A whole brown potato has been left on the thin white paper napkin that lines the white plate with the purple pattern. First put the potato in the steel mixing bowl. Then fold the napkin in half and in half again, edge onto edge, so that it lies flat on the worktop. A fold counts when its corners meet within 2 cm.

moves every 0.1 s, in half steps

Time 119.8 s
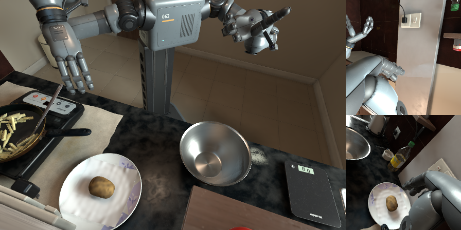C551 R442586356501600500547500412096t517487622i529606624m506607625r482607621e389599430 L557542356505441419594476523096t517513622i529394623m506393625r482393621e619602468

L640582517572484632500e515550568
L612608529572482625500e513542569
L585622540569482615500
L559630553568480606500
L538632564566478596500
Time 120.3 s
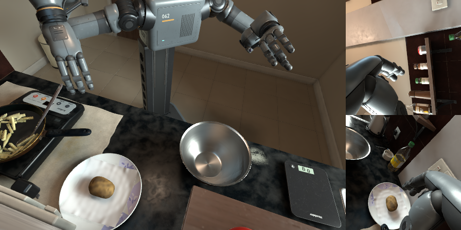C551 R442586356501600500547500412096t517487622i529606624m506607625r482607621e389599430 L586574364538534414567554551096t517513622i529394623m506393625r482393621e623613486

L517626571561476583500e504516558
L503614575558476570500e506508552
L492602577555478561500e504502546
L486588574547478549500e501504541
L484572568543480537500e502502534
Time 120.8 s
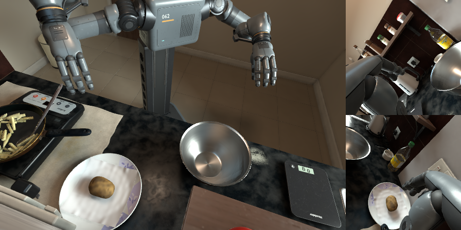C551 R442586356500600500547500412096t517487622i529606624m506607625r482607621e389599430 L586606385513587452517546587096t517513622i529394623m506393625r482393621e624616500

L486556559536484530500e501498525
L488542547527488521500
L492528533519492512500
L495514519510496506500
hold
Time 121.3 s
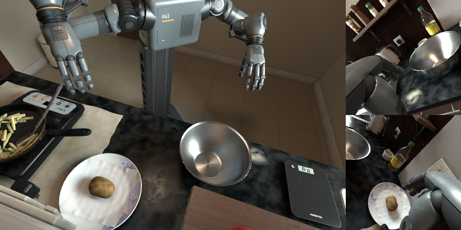C551 R442586356500600500547500412096t517487622i529606624m506607625r482607621e389599430 L583617398500596473501527596096t517513622i529394623m506393625r482393621e624616506

hold
hold
hold
R504520484500508500500t500503501i500497501m500497500r500497500
R506542464500516500500t500504501i500496501m500495500r500495500
R508562447500524500500t500504501m500495500
